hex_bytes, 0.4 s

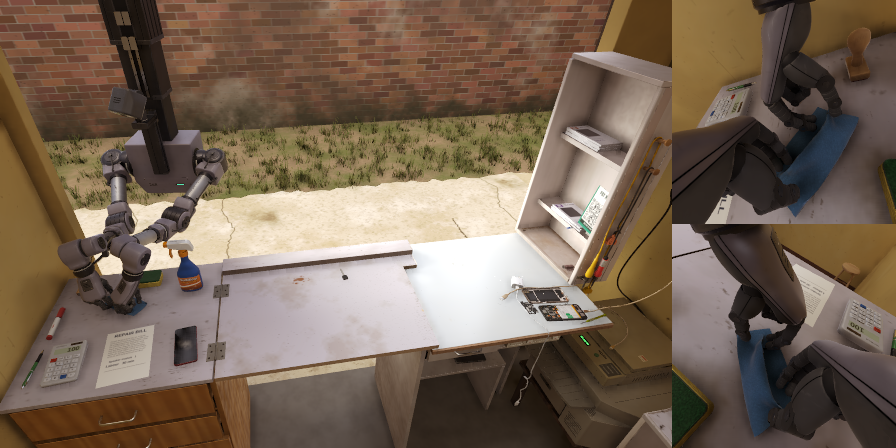R -817 1045 1035, 6 89 44, 33 40 -85, 26, tips 15 26 124, 22 68 125, 5 66 125, -11 40 66, -27 37 60. L -726 1048 1002, 10 97 20, 70 -22 68, 25, tips 15 -27 125, 22 -67 126, 5 -67 125, -11 -40 66, -27 -37 59. Base. Camera 1086, 0 57 82, 100 0 0

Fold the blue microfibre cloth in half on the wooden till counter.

800800800800800800B8280080080080080080080080380E80080080080080080079B81F7FE800800800BA5800800800800800800800800800800800800800800800800800800
